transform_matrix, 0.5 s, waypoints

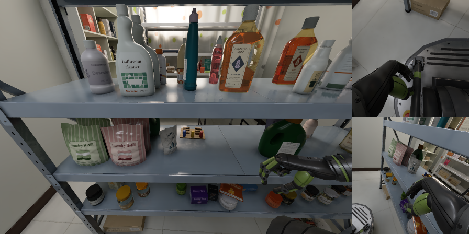R 148 -399 938, 14 39 -91, 95 22 24, 18, tips 15 31 125, 24 63 125, 7 63 125, -10 40 66, -21 39 59. L 61 180 320, -30 -48 -82, -74 -43 52, 17, tips 15 -30 124, 23 -62 125, 6 -63 125, -10 -41 66, -21 -39 60. Base. Head -29 29. Camera 97 -45 1286, 77 -42 -48, -48 -88 0
right matrix: -0.293 0.946 0.136 0.148 0.894 0.221 0.391 -0.399 0.340 0.236 -0.910 0.938; gripper: 0.018; thumb: 0.015 0.031 0.125; index: 0.024 0.063 0.125; middle: 0.007 0.063 0.125; ring: -0.010 0.040 0.066; little: -0.021 0.039 0.059
left matrix: 0.607 -0.735 -0.302 0.061 -0.763 -0.433 -0.479 0.180 0.221 0.521 -0.824 0.320; gripper: 0.017; thumb: 0.015 -0.030 0.124; index: 0.023 -0.062 0.125; middle: 0.006 -0.063 0.125; ring: -0.010 -0.041 0.066; little: -0.021 -0.039 0.060
base: 0.000 0.000 0.000
head: -0.499 0.498

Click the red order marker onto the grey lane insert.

right matrix: -0.293 0.947 0.135 0.148 0.892 0.221 0.393 -0.399 0.343 0.235 -0.909 0.938; thumb: 0.016 0.030 0.125
left matrix: 0.607 -0.735 -0.302 0.061 -0.763 -0.433 -0.480 0.180 0.222 0.522 -0.824 0.320; gripper: 0.018; index: 0.023 -0.063 0.125
base: 0.058 0.099 0.102
